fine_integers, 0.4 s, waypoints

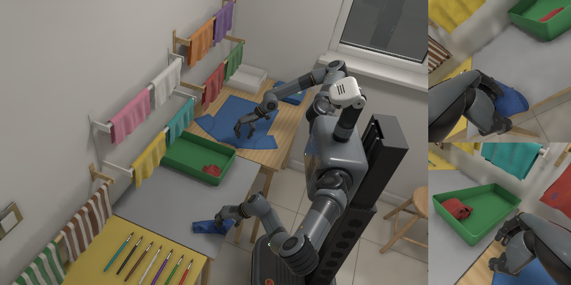R 389 -342 121, 0 26 -97, 100 -4 -1, 35, tips 17 21 123, 26 73 125, 6 73 125, -15 73 121. L 418 153 55, -2 0 -100, -98 20 2, 47, tips 17 -15 124, 26 -79 125, 6 -79 125, -15 -79 121. Base. Camera 465 1039 1346, 4 -73 -68, -99 -12 7
38870,-34209,12139,-21272,-20339,-2709,3538,1676,2086,12347,2587,7263,12463,560,7284,12463,-1491,7302,12100,41759,15280,5452,19817,-24201,-175,4732,1687,-1479,12385,2642,-7860,12519,560,-7861,12489,-1542,-7867,12131,0,0,0

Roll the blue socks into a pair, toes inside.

38938,-34207,12083,-21268,-20334,-2705,3570,1665,2055,12346,2570,7285,12460,560,7215,12457,-1467,7233,12093,41523,15353,2886,19295,-23550,-1669,5112,1690,-1282,12384,2631,-8044,12518,560,-8081,12488,-1535,-8093,12132,2,7,0
